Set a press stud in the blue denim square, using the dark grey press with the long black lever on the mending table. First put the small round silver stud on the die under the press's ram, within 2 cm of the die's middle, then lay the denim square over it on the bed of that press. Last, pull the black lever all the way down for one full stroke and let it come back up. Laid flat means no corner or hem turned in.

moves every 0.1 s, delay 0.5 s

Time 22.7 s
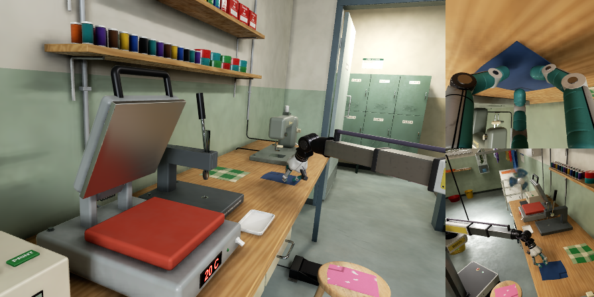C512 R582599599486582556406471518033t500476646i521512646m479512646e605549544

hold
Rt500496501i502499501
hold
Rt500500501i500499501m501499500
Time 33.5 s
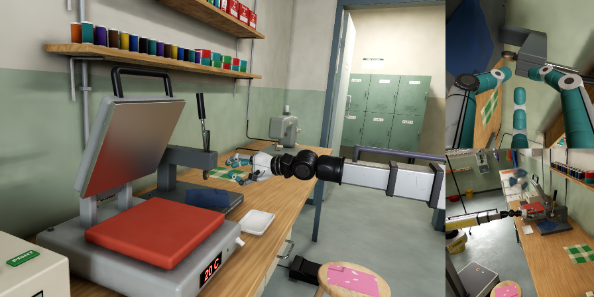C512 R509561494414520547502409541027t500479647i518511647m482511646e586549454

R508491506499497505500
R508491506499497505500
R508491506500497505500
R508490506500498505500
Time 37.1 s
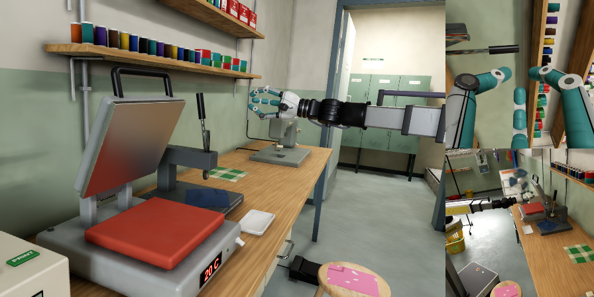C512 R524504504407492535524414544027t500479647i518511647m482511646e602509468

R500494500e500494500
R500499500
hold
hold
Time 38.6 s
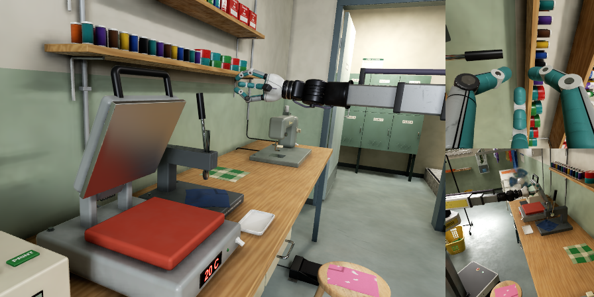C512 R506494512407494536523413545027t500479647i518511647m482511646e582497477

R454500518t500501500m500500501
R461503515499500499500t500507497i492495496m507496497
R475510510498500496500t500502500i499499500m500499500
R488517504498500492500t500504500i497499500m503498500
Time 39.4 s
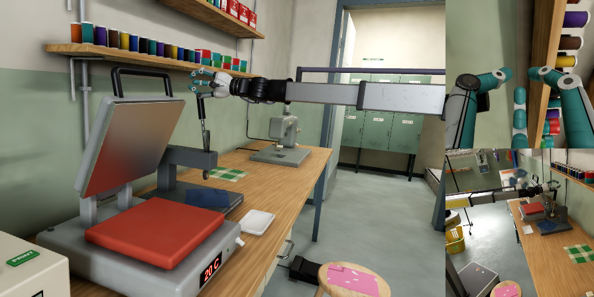C512 R467495529407496536521414546019t500483646i515508645m484509646e546497494

R506516498498500493500t500505500i496497500m504497500
R512507496t500505500i496498500m504498500
R518500493500500500500t500505500i496498500m504498500
R523497491500500502500t500505500i496498500m505498500
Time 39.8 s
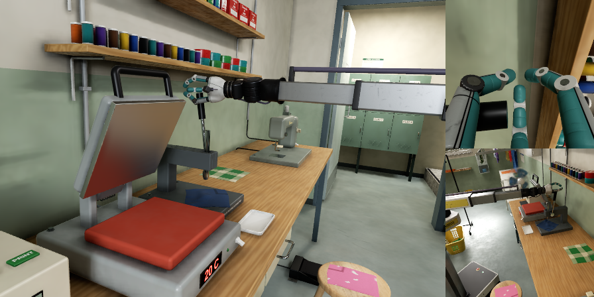C512 R465503530407510535510414549015t500486647i513508647m486508647e544497495

R530497489i496497500m504497500
R538498487t500504498i497498498m503498498
R543501485498500500500t500515491i483490488m517489488
R544505486495501499500t500525482i472484475m529483475
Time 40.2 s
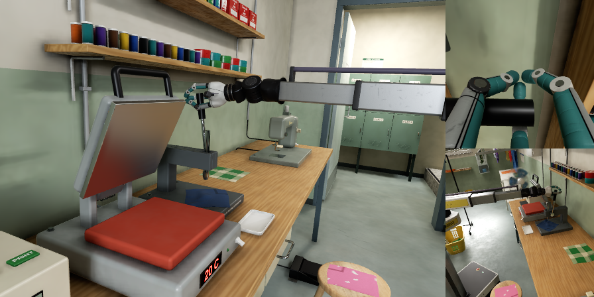C512 R468508529408518535503415552004t500492647i509505647m490505647e547497493

R543510487491502498500t500529478i468481468m533480468
R542514489487503497500i469481470m531481470
R539518491484504496500m531481470
R535521493483504495500
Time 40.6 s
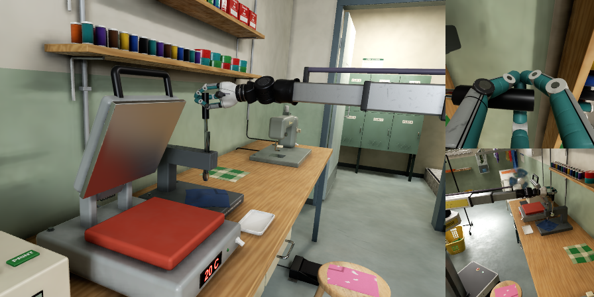C512 R480507522408517535504415552000t500493648i507504647m492505647e560497487

R532523495482505494500t500527480
R530524496483505493500
R527526497484505492500
R525527498484506490500
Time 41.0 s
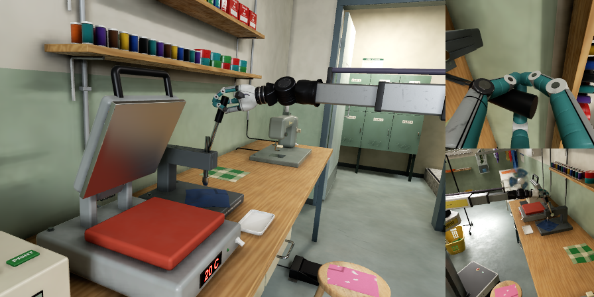C512 R496512516409524534504424565000t500495646i505504645m495504645e575497480

R523528499486505489500
R520527500488504488500
R517526500491503488500
R513522500494501488500
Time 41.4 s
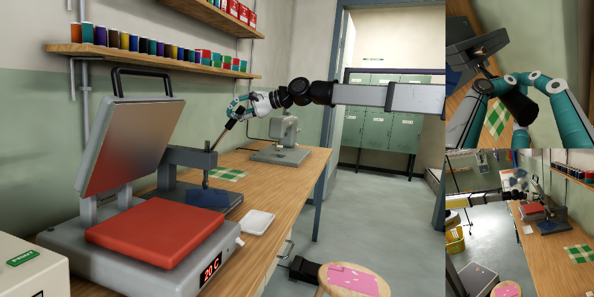C512 R508521511414539533504442581000t500495646i505504645m496505645e583497477

R510519500496500488500
R509518501496500489500
R507513502497500492500
hold
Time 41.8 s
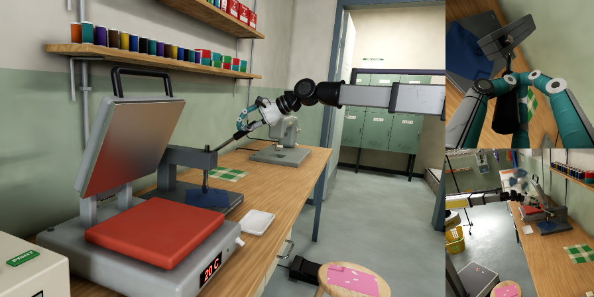C512 R516532508423556530504458591000t500495646i506503645m496505645e585498476

hold
hold
R499495505502500503500
R495487507504500508500
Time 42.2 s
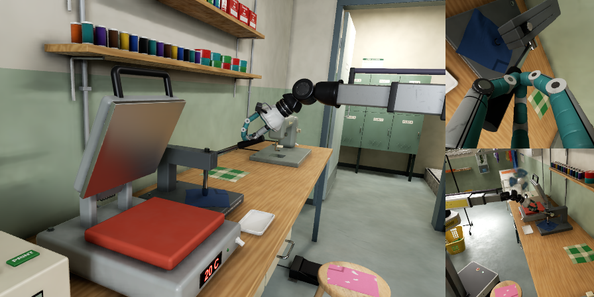C512 R520539507432568526499464593000t500495646i505503645m495504645e583497477

R489479508507499512500
R485475509509498514500
R482473509512496514500
R480473510514495512500
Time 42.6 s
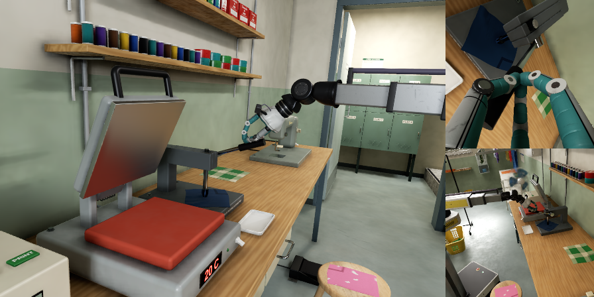C512 R520539507431568526499464593000t500495646i505503645m495504645e583497477

R479474510516494510500
R478474510517494509500
R477475511518494508500
R475475511518494507500
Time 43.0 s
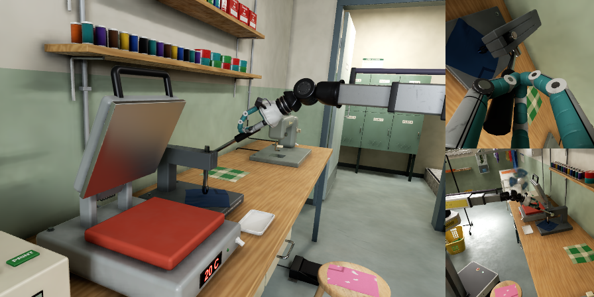C512 R514528510419551531504453588000t500495646i505503645m495504645e584497477

R472477512519495506500
R469479514518496505500
R466482515516497504500t500522484i474485477m525484478
R464485517513497503500t500523484i473485477
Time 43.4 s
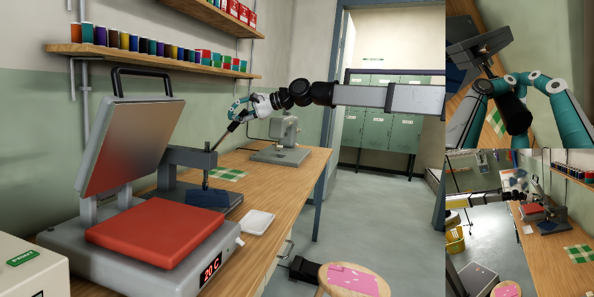C512 R504518513412533534504435576000t500495646i505503645m495504645e579498479

R464490517508498502500t500528479i469482470m530482470
R465494517504499501500t500528480i469483471m530482471
R468497516502500500500t500519486i478488481m522487481
R472500514501500499500t500508495i490495494m510494494
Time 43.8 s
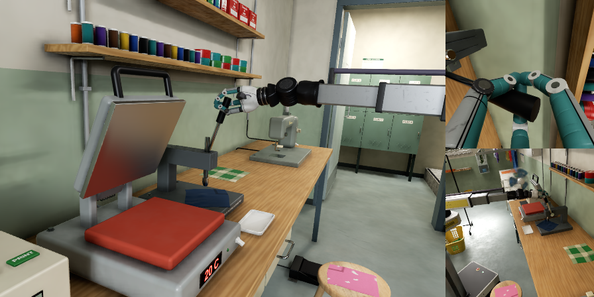C512 R490510518408520535504419558000t500494646i505503645m495504645e568498483

R476499513t500495500i505503501m496503501
R479495511501500501500t500490501i509506502m491506502
R487488507502500505500t500485500i511507501m488507501
R494481502503500509500t500486500i512507501m488507501
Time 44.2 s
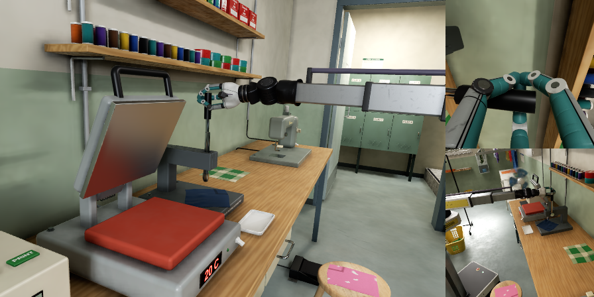C512 R475508525408516534504415552000t500494646i505503645m495503645e553498490

R501477499504500511500t500501500i501501500m499500500
R504477497504500511500t500502500i501501500m500500501
R506478496504500510500t500499500i502501500m498501500
R516482493503500509500t500493500i506504500m494504500
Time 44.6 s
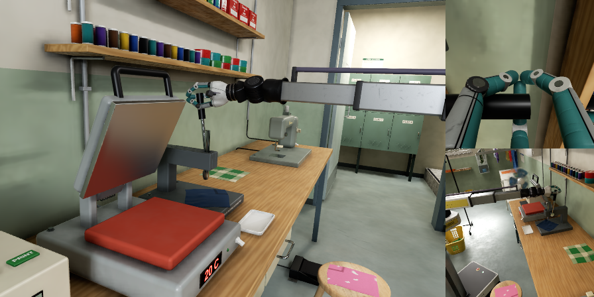C512 R466506530407514535506414551013t500484647i512507646m488507646e545497495

R533489488t500490500i509505500m491505500
R547496483t500489500i510506500m490506500
R552499481t500489500i511506500m490506500
R551500480t500489500i511506500m489506500
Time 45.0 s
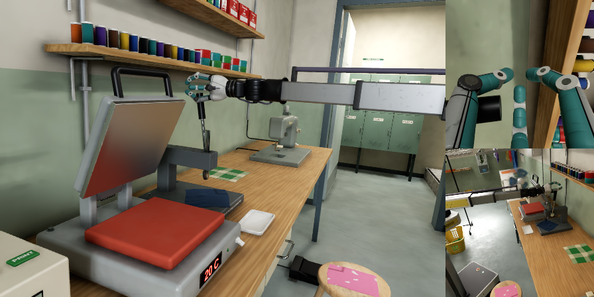C512 R468496529406499535519413547022t500481647i516509646m484509647e547497494

R551500480t500489500i511506500m489506500
R551500480
R551500480
R547500481
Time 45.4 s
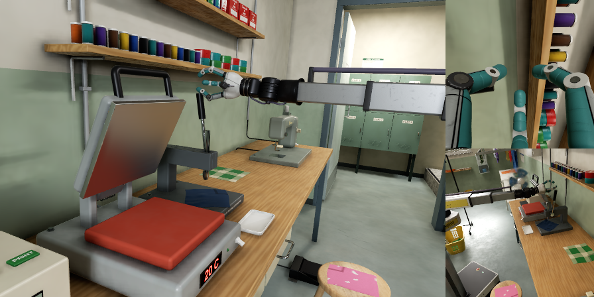C512 R484494522406494535522414545046t500468647i527516646m473515647e563497486

R539500484
R527500490
R513500496
hold
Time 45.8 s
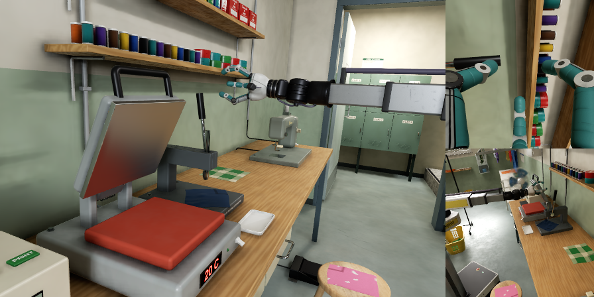C512 R505494512406494535522414545069t500458647i537521646m463521647e584497477

hold
hold
hold
hold
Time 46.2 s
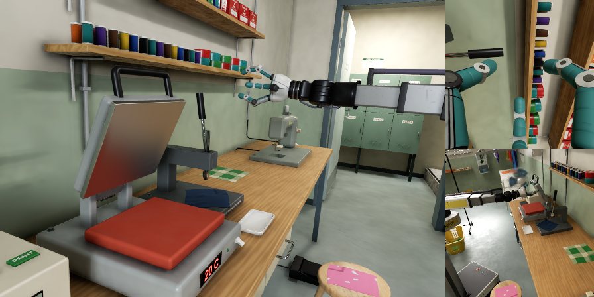C512 R517493507406494535522414545070t500457647i537521646m463521647e595497471

hold
hold
hold
hold
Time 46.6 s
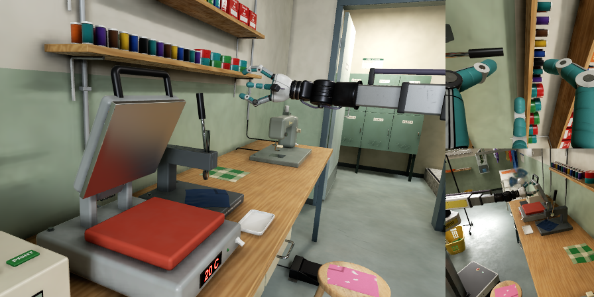C512 R517494507406494535522414545070t500457647i537521646m463521647e595497471

hold
hold
hold
hold
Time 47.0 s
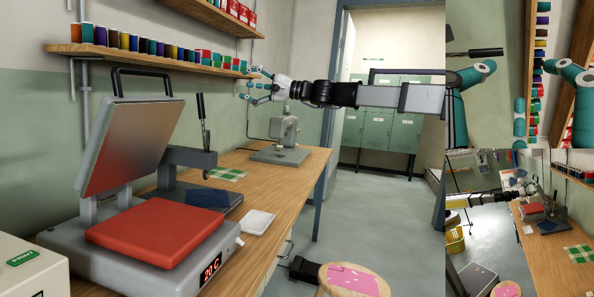C512 R517494507406494535522414545070t500457647i537521646m463521647e595497471

hold
hold
hold
hold
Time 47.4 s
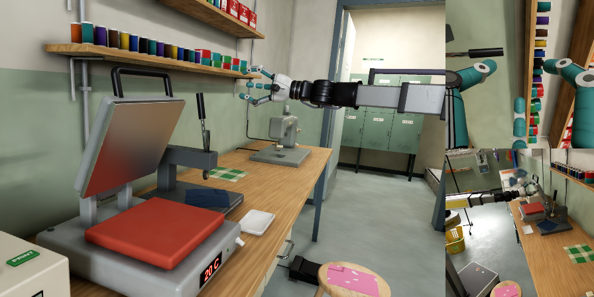C512 R517494507406494535522414545070t500457647i537521646m463521647e595497471

done
